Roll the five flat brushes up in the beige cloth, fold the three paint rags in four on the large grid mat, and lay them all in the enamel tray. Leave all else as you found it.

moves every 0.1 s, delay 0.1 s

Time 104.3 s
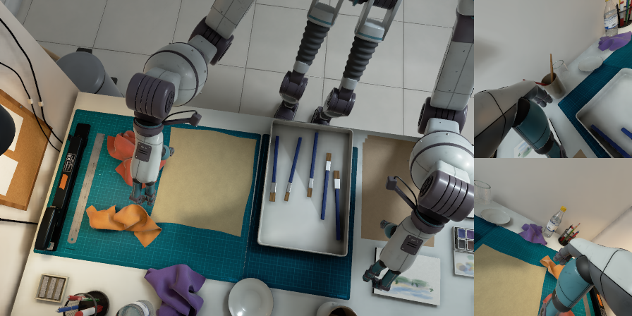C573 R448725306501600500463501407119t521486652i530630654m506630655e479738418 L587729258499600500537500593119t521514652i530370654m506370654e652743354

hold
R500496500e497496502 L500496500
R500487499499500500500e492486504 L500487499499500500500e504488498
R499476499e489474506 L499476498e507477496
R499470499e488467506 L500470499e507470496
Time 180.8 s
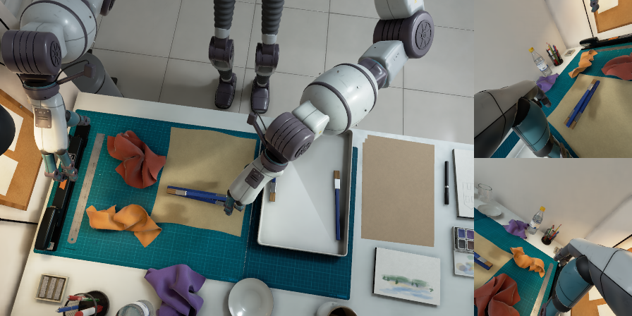C573 R401705319500600500486500401119t521486652i530630654m506630655e396709441 L503735296495600497564505577073t524505653i521378654m509446593e609695392

L532499497500513501500
L532500497500513501500
L532500497500513501500
L532501497500514502500
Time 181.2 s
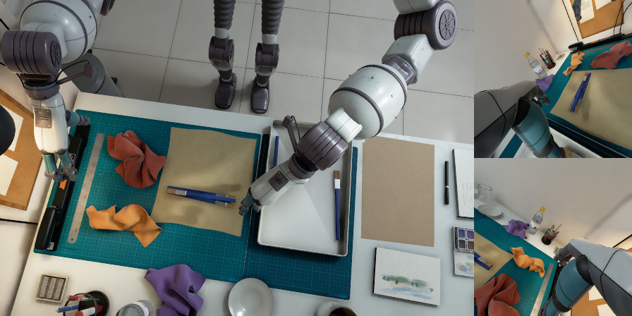C573 R401705319500600500486500401119t521486652i530630654m506630655e396709441 L515734295493600497576507565084t522513652i521371653m509446593e620689393

L532502497500514502500
L531503498500513501500
L530503498500513501500
L529503498500514501500
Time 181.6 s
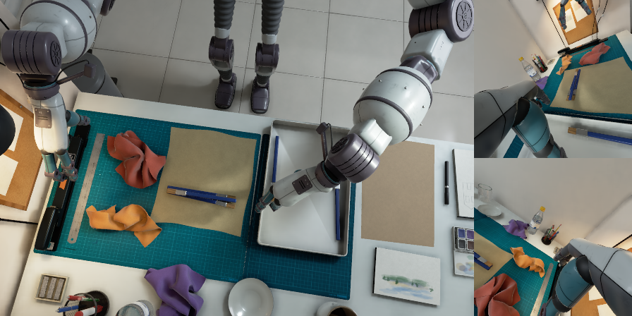C573 R401705319500600500486500401119t521486652i530630654m506630655e396709441 L529735294491600498588509546085t522514652i521371653m509446593e627685395

L529503497500514501500
L527504497500513501500
L526505498500513501500
L524505499500513501500
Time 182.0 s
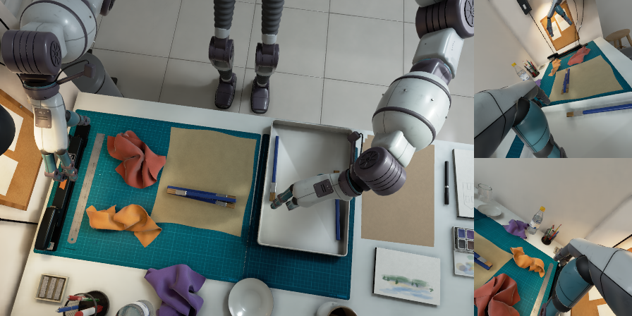C573 R401705319500600500486500401119t521486652i530630654m506630655e396709441 L539736293489599498595511530085t522514652i521371653m509446593e629682395

L523505498499513501500
L521506498500513500500
L519507499500514500500
L517507499500514500500
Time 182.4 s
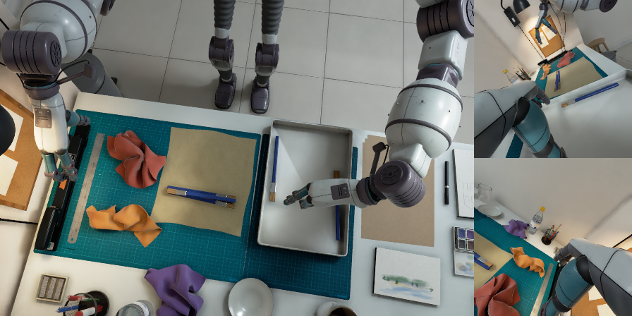C573 R401705319500600500486500401119t521486652i530630654m506630655e396709441 L550738293487599499599513509085t522514652i521371653m509446593e628681393

L515508499500512500500
L509505499500508500500
hold
L500500500
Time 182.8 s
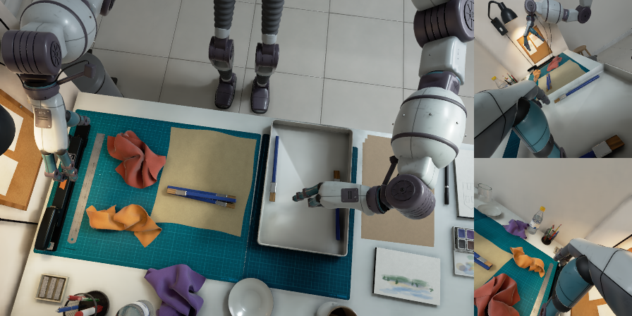C573 R401705319500600500486500401119t521486652i530630654m506630655e396709441 L556741292486599501599514492085t522514652i521371653m509446593e626680390

Le502497499
hold
hold
hold
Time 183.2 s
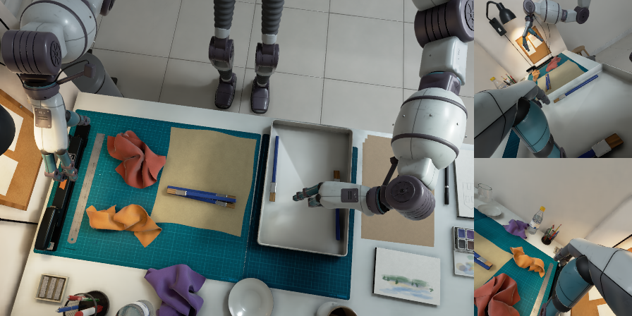C573 R401705319500600500486500401119t521486652i530630654m506630655e396709441 L556741292486599501599514492085t522514652i521371653m509446593e626680389

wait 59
L500507500
L501515500
L501519500
L501517499
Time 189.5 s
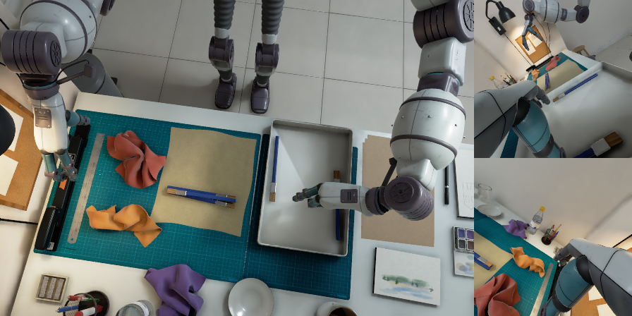C573 R401705319500600500486500401119t521486652i530630654m506630655e396709441 L556744292486599501599514492085t522514652i521371653m509446593e625681390

L500512499
L500507500
L500503500
L500503500
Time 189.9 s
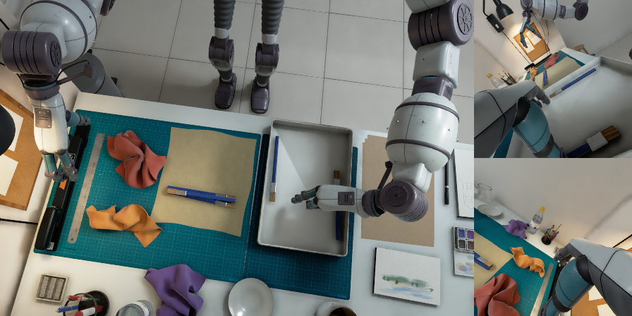C573 R401705319500600500486500401119t521486652i530630654m506630655e396709441 L556749292486599501599514492085t522514652i521371653m509446593e623682390

L500504500
L499504501
L495502501
L490501501
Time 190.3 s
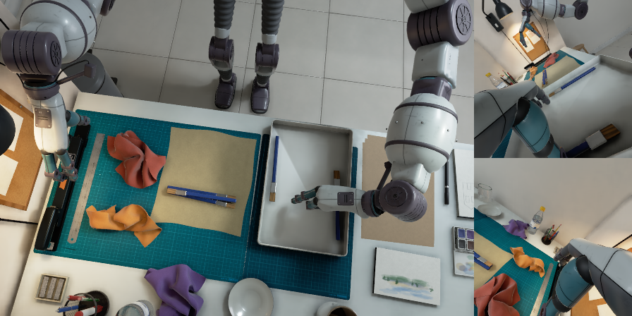C573 R401705319500600500486500401119t521486652i530630654m506630655e396709441 L556750292486599501599514492085t522514651i521371653m509446593e623683390

L487501502
L488500502
L489500502
L488500501
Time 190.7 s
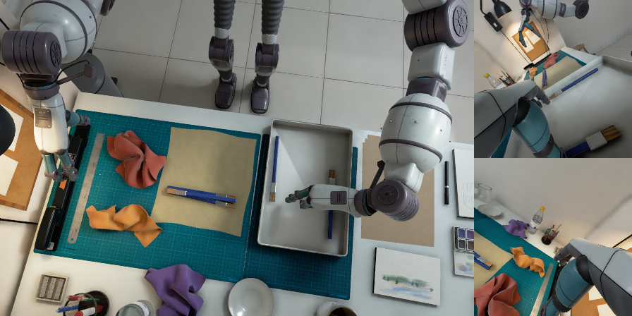C573 R401705319500600500486500401119t521486652i530630654m506630655e396709441 L552751293486599501599514492085t522514651i521371653m509446593e621684389

L487501502
L487500501
L488500501
L489500501
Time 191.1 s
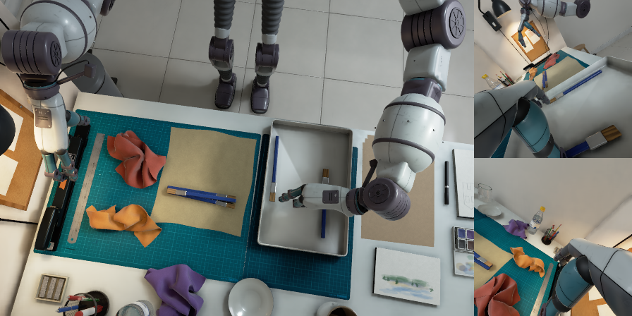C573 R401705319500600500486500401119t521486652i530630654m506630655e396709441 L548751293486599501599514492085t522514651i521371653m509446593e620685389

L493501502
hold
L500500500
hold
